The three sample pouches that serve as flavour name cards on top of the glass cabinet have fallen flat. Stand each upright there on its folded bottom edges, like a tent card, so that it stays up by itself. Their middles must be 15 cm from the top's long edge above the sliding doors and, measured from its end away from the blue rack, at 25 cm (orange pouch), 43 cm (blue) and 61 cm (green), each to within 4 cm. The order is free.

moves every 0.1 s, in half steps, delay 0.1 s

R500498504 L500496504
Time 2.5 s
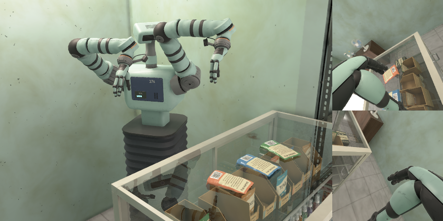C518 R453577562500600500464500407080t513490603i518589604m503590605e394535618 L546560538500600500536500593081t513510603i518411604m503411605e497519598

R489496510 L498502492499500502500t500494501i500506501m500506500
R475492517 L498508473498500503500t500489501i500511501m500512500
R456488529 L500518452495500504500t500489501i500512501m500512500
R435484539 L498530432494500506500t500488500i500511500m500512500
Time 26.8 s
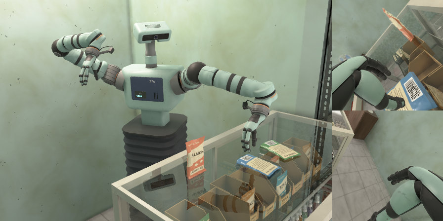C518 R414569585500600500464500407080t513490603i518589604m503590605e363537652 L571615493497600495562506578050t513492605i518430605m503429605e535560558

L508512491519492522500
L505512496515494517500
L503508499509496513500
hold
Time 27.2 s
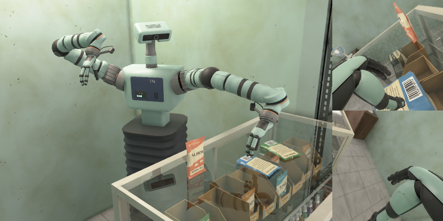C518 R414569585500600500464500407080t513490603i518589604m503590605e363537652 L573618491484598506557504582050t513492605i518430605m503429605e546565558

hold
hold
hold
L501508498495508492500
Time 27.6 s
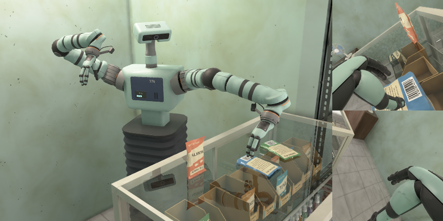C518 R414569585500600500464500407080t513490603i518589604m503590605e363537652 L573618492483598506557505582050t513492605i518430605m503429605e547565558

L505522496491518487500e499534494
L505526496489524484500
L504528498489524484500
L503524499491516487500
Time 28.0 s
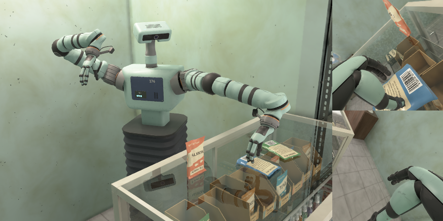C518 R414569585500600500464500407080t513490603i518589604m503590605e363537652 L574624490495600501570503571050t513492605i518430605m503429605e546572557

L500516504495510492500
L486506517502504501500t499500500
L476502530506500509500
L466498538510500514500t500501500
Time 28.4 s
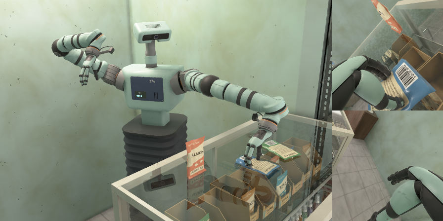C518 R414569585500600500464500407080t513490603i518589604m503590605e363537652 L572627493495600501573503568049t512491604i518429605m503429605e543572557

L461498542514502516500
L466498538512502515500
L473496530508500510500t502504500i500497500m500497500
L485486519506500506500t502511500i500490500m500490500
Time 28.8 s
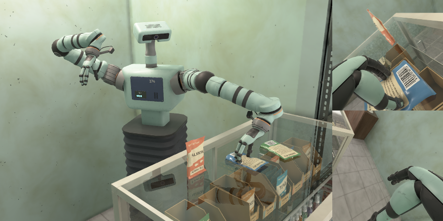C518 R414569585500600500464500407080t513490603i518589604m503590605e363537652 L565627500486599508573505568050t511492604i518429605m503429605e538567557

L497476508t503518499i500483499m500483500
L507482497t502522496m500481499
L511490490t500517495i500485495m500483496
R501498503 L513496487t499514493i500486492m500485493
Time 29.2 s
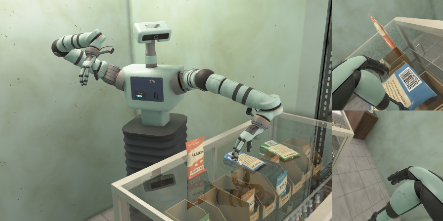C518 R414569585500600500464500407080t513490603i518589604m503590605e363537652 L566624499485598510573505568081t514514602i518411604m503408604e540566557

L513496487
L510496492t499504497i500493496m500495497
L507496497t500501499
Li500499500e501514498
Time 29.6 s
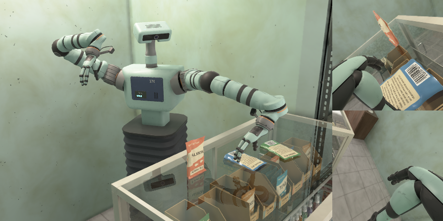C518 R414569585500600500464500407080t513490603i518589604m503590605e363537652 L569624497485598510573505568081t513521597i518400597m503399599e545569557

hold
hold
hold
L501510498500504500500
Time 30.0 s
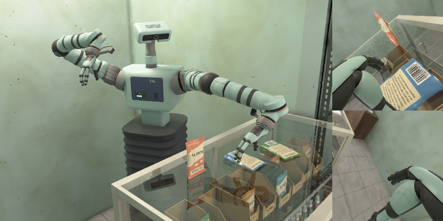C518 R414569585500600500464500407080t513490603i518589604m503590605e363537652 L568624497485598510573505568081t513521597i518400597m503399599e544570557

L503524495500506500500
L504528498498504499500
L502524501498502499500t500498501i500503502m500503502
L498510503500502500500t500497502i500502501m500501501
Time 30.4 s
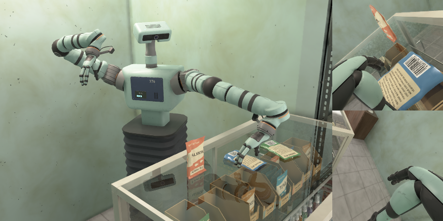C518 R414569585500600500464500407080t513490603i518589604m503590605e363537652 L569630495485598510575504566081t513521597i518400598m503400599e547575557

Lt500496502i500503501m500502500
L498492503i500505503m500505503
L500492504t500494503i500507504m500507504
L500492504t500494504i500506504m500505503
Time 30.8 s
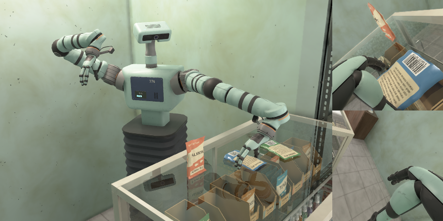C518 R414569585500600500464500407080t513490603i518589604m503590605e363537652 L569630495485598510576504565081t513517600i518405601m503405602e548576557

Lt500497501i500501500m500500499
Lt500503498i500501501m500502501
Lt500499500i500506502m500507502
Lt500494503i500511503m500511503
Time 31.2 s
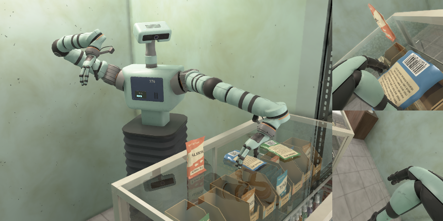C518 R414569585500600500464500407080t513490603i518589604m503590605e363537652 L569629495485598510576504565081t513515600i518409603m503408604e548575557

Lt500492504i500511502m500510502
Lt500490503i500508501m500511501
Lt500488501i500506500m500506500
L501498503i500506500m500505500
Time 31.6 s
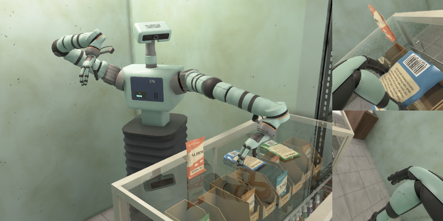C518 R414569585500600500464500407080t513490603i518589604m503590605e363537652 L569629496485598510576505565077t513508604i517419605m503418605e548575557

Lt500497501m500505500
Lt500494501m500502500
Lt500490502i500506501m500503501
Lm500503500
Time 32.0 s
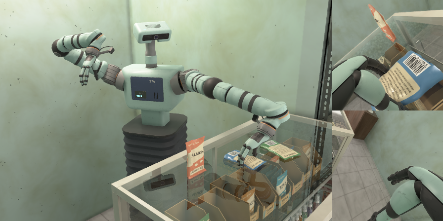C518 R414569585500600500464500407080t513490603i518589604m503590605e363537652 L569629495485598510576504565073t513506604i517422605m504420605e548575557

hold
Lt500491501
hold
hold
Le496512500
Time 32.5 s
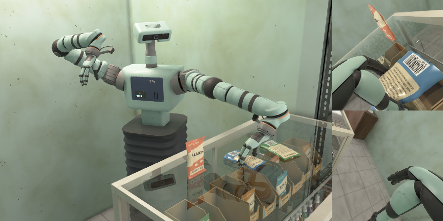C518 R414569585500600500464500407080t513490603i518589604m503590605e363537652 L569629496486598511576504565068t513504604i517424605m504422605e548575557

Le493526496
Le490536496
Le489544498
Lt500493501e493544500
